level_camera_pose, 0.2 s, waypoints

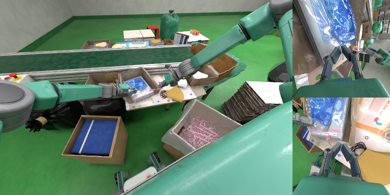R 99 473 496, -54 81 23, 80 42 43, 2. L -79 507 483, 69 53 49, 44 -85 30, 3. Base. Head -25 50. Camera 1234, 0 77 64, 100 0 0
R525618374446581523580542543002 L480627371569553549544415530003 B500500500 E500500

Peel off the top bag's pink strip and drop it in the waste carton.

R538616379446581522580542543000 L480627371569553549544415530000
